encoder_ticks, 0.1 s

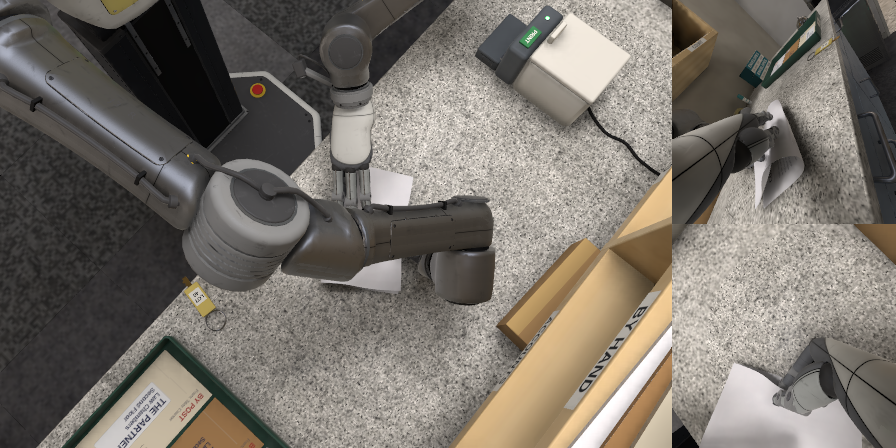R joints 83 14 -112 58 134 -63 30, 552 -3 18, -87 -3 -49, 46 27 -85, 0, tips 17 44 135, 19 56 136, 7 48 67, -11 47 60. L joints 61 41 -114 125 -10 -61 77, 443 23 31, 26 8 -96, -56 83 -8, 39, tips 30 -105 101, 29 -155 105, 5 -166 110, -19 -156 106. Torso joints 850. Camera 623 -233 953, -15 17 -97, 75 66 -1
2993,2208,769,2713,3574,1332,2385,0,17,44,135,19,56,136,7,48,67,-11,47,60,2745,2511,754,3466,1940,1355,2929,39,30,-105,101,29,-155,105,5,-166,110,-19,-156,106,850

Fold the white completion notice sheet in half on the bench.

2991,2206,770,2710,3575,1329,2384,0,19,57,131,20,42,131,7,48,68,-11,46,60,2727,2501,753,3452,1924,1353,2931,39,31,-105,101,29,-155,105,5,-166,110,-19,-156,106,850
